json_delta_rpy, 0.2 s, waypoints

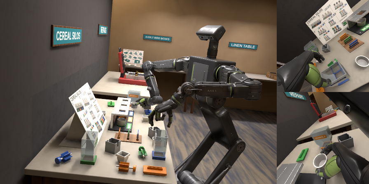R 345 -430 62, 73 -48 -49, -54 -84 1, 48, tips 15 14 124, 24 78 125, 7 76 125, -10 41 57, -22 40 52. L 534 311 181, 1 -1 -100, -90 43 -1, 68, tips 15 -5 124, 24 -88 125, 6 -88 125, -10 -40 66, -22 -39 59. Base. Camera 1152 1338 605, -41 -88 -22, -91 40 10

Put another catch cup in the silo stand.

{"right": {"position": {"x": -4.5, "y": 61.1, "z": 6.0}, "rotation": {"roll": 0.0, "pitch": 0.1, "yaw": 4.5}, "grip": 0.34, "thumb": {"thumb_x": 1.0, "thumb_y": 16.4, "thumb_z": -1.9}, "index": {"index_x": -0.5, "index_y": -8.9, "index_z": -1.0}, "middle": {"middle_x": -0.2, "middle_y": -8.0, "middle_z": -1.8}, "ring": {"ring_x": -0.1, "ring_y": 0.1, "ring_z": -0.4}, "little": {"little_x": 0.4, "little_y": 0.0, "little_z": 0.0}}, "left": {"position": {"x": 0.7, "y": 0.4, "z": -0.7}, "rotation": {"roll": -0.1, "pitch": 0.0, "yaw": 0.0}, "grip": 0.71, "thumb": {"thumb_x": -0.2, "thumb_y": -0.4, "thumb_z": 0.0}, "index": {"index_x": 0.0, "index_y": -0.2, "index_z": 0.0}, "middle": {"middle_x": 0.0, "middle_y": -0.2, "middle_z": 0.0}, "ring": {"ring_x": -0.1, "ring_y": -0.8, "ring_z": -0.5}, "little": {"little_x": 0.5, "little_y": -0.3, "little_z": -0.3}}, "base": {"forward": 0.0, "left": 0.1, "turn_left": 0.0}}
